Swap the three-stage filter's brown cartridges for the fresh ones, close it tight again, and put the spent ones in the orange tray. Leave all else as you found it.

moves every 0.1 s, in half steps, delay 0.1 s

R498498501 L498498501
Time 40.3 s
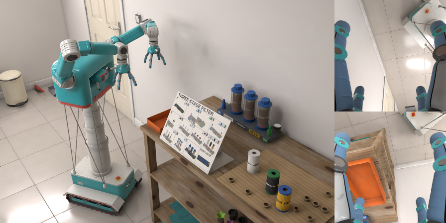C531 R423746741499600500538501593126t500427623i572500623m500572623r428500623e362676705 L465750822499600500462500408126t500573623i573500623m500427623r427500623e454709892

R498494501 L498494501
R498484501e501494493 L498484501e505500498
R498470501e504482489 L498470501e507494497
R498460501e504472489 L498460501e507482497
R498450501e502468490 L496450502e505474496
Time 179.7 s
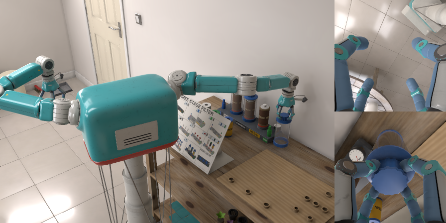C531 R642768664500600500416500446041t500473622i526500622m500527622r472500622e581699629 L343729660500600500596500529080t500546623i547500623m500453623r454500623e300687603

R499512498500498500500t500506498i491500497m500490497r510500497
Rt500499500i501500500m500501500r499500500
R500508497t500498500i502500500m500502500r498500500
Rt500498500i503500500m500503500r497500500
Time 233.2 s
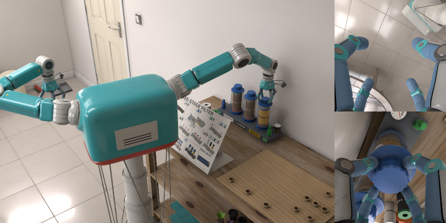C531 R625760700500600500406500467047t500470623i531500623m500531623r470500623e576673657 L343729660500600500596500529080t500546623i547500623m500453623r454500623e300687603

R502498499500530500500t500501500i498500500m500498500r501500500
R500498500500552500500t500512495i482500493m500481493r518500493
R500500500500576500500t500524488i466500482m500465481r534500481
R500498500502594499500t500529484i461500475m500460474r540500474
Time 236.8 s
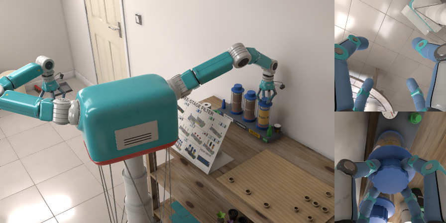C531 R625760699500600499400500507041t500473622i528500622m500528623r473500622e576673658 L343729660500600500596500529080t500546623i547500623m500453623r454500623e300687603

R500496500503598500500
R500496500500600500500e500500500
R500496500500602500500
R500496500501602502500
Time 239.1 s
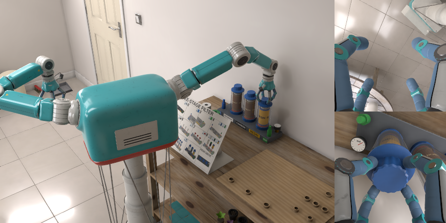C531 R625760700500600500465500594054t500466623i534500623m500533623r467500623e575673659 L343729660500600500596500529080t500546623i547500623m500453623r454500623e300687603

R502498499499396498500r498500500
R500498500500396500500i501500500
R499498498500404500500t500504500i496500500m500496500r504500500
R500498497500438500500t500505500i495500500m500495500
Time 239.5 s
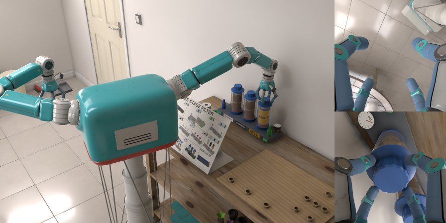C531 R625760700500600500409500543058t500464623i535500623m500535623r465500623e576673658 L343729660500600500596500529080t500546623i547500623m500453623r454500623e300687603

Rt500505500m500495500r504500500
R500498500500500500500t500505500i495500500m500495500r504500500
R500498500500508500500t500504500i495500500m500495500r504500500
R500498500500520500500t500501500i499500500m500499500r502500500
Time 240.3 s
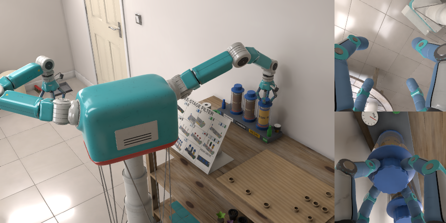C531 R625760699500600500417500556041t500473622i528500622m500528622r473500622e576673658 L343729660500600500596500529080t500546623i547500623m500453623r454500623e300687603

R500496500501570502500m500465480
R501496502501568502500
R501496502500566500500i466500481
R501496502500572500500
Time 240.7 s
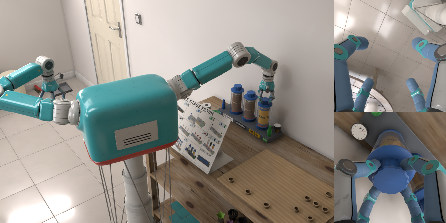C531 R625761699500600500457500590041t500473622i527500622m500527622r473500622e575673659 L343729660500600500596500529080t500546623i547500623m500453623r454500623e300687603

R501496502502576499500
R501496502502568499500i467500481m500466481r532500482
R501496502503558500500
R501496502501548502500
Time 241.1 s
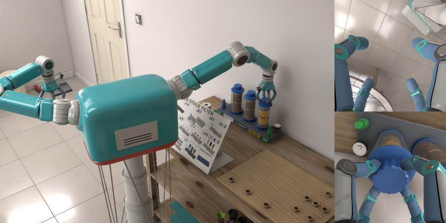C531 R625761699500600499507501600041t500473622i527500622m500528622r473500622e575672660 L343729660500600500596500529080t500546623i547500623m500453623r454500623e300687603

R501496502500540500500
R501496502502524499500
R501496502502510499500
hold
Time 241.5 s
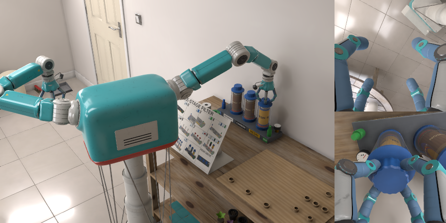C531 R625761699500600500528500596041t500473622i527500622m500528622r473500622e575672660 L343729660500600500596500529080t500546623i547500623m500453623r454500623e300687603

hold
Rt500518492i473500487m500473487r526500488
Rt500506498i490500497m500490497r509500497
Rt500499500i501500500m500501500r499500500
Rt500498500i502500500m500502500r498500500
Rt500497500i503500500m500503500r497500500
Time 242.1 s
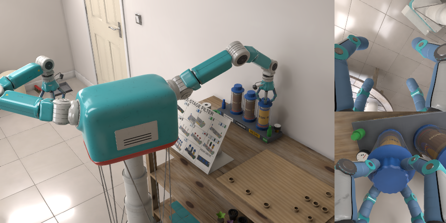C531 R625761699500600500529500596045t500471622i529500623m500529623r471500622e575672660 L343729660500600500596500529080t500546623i547500623m500453623r454500623e300687603

R500494500t500497500i503500500m500504500r497500500
R500474500t500494500i506500500m500506500r494500500
R498456501500500500500t500494500e498486481
R488454514500492500500t500497500
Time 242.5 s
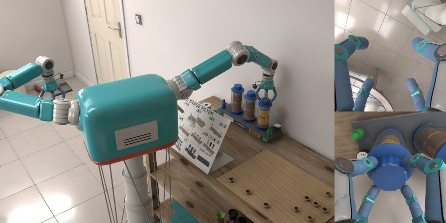C531 R625757700500600500530500595055t500465623i534500623m500534623r467500622e574670658 L343729660500600500596500529080t500546623i547500623m500453623r454500623e300687603

R475462534500484500500r498500501
R464472552500480500500t500500501
R456480564498480501500
R452484566498480501500m500501500
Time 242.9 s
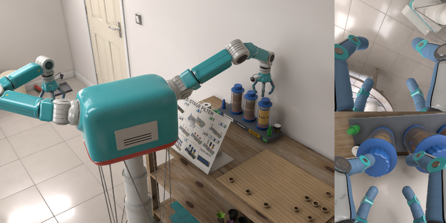C531 R619750709501600500519500598059t500463623i537500623m500536623r464500623e574669659 L343729660500600500596500529080t500546623i547500623m500453623r454500623e300687603

R457488563500482500500
R466492551500480500500
R477496535500482500500
R487498520503490500500
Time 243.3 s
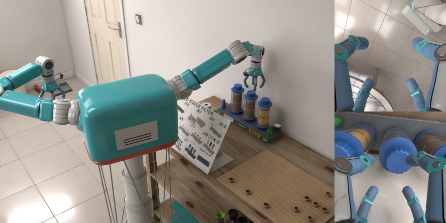C531 R610748721500600499504501600060t500463623i537500623m500537623r464500623e574672663 L343729660500600500596500529080t500546623i547500623m500453623r454500623e300687603

R496498505501496502500
hold
hold
R499524496502488499500
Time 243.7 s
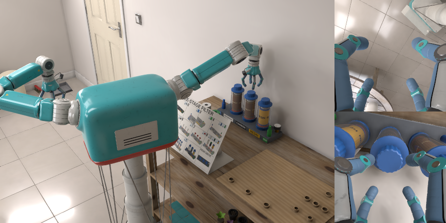C531 R609748723500600500501500600060t500463623i537500623m500537623r464500623e574672664 L343729660500600500596500529080t500546623i547500623m500453623r454500623e300687603

R498548494502480499500
R499550496500486500500
R500538497t500505500i496500501m500496501r504500500
R502528499t500506500i490500501m500490501r505500500
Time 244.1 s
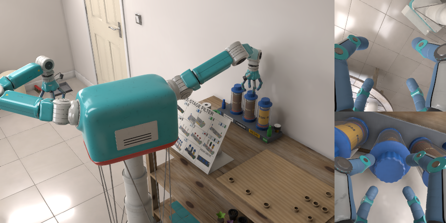C531 R609757722500600500491500600060t500463623i537500623m500537623r464500623e574675665 L343729660500600500596500529080t500546623i547500623m500453623r454500623e300687603

R502516499t500506500i494500500m500494500r505500500
R502506499t500506500i494500500m500494500r505500500
R499500498i496500500m500496500r505500500
Rt500506498i491500497m500491497r508500497
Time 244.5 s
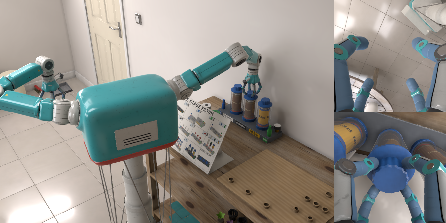C531 R609760722500600500491500600045t500471624i530500623m500529623r470500623e575676666 L343729660500600500596500529080t500546623i547500623m500453623r454500623e300687603

Rt500516493i477500490m500476490r522500491
Rt500521489i470500484m500469483r530500485
Rt500518491i474500487m500473486r525500488
Rt500517493i476500489m500474488r524500490
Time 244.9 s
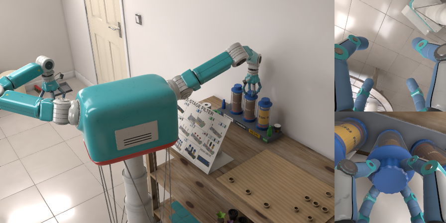C531 R609761722500600500492500600041t500473622i527500622m500527623r472500622e575676666 L343729660500600500596500529080t500546623i547500623m500453623r454500623e300687603

Rt500517493i475500489m500474488r524500489
Rt500519492i473500487m500472486r526500488
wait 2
R502494499500482500500
R502494499500462500500
R500494497499444498500
R500494497499428498500
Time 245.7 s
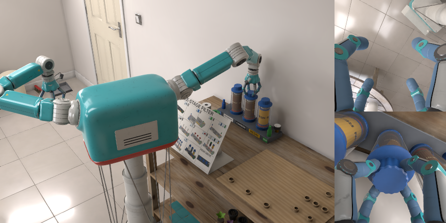C531 R609761722500600500468500595041t500473622i527500622m500527623r472500622e575676666 L343729660500600500596500529080t500546623i547500623m500453623r454500623e300687603

R502494499500416500500
R502494499500412500500
R500494497502410499500t500518492i474500487r525500488
R502494499500410497500
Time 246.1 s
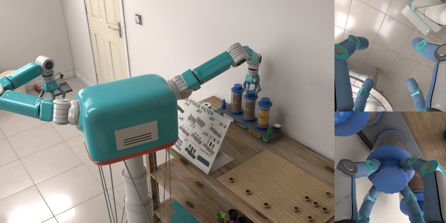C531 R609760722500600500417500556041t500473622i527500622m500527623r472500622e575676666 L343729660500600500596500529080t500546623i547500623m500453623r454500623e300687603

R502494499499410498500
R502494499500410500500
R502494499500412500500
R500494500500412497500
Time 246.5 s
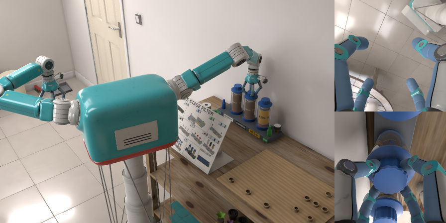C531 R609760722500600500400500492041t500473622i527500622m500527623r472500622e575676666 L343729660500600500596500529080t500546623i547500623m500453623r454500623e300687603

R500494500500412497500
R500494500500416500500t500514495i479500492m500478491r520500492
R500494500500448500500t500505499i493500498m500492498r507500498
R500496500500480500500t500499500i501500500m500501500r499500500
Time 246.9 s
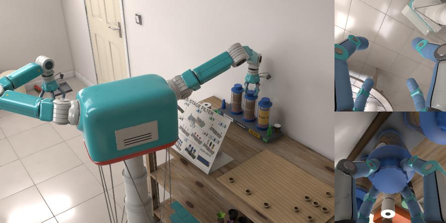C531 R609760722500600500419500441042t500472623i527500623m500528623r472500623e575676666 L343729660500600500596500529080t500546623i547500623m500453623r454500623e300687603

R500496500502498499500t500498500i502500500m500502500r498500500
R499496498502512499500t500497500i503500500m500503500r497500500
R499496498500550500500t500496500i503500500m500503500r496500500
R499498498498588501500t500495500i505500500m500505500r496500500
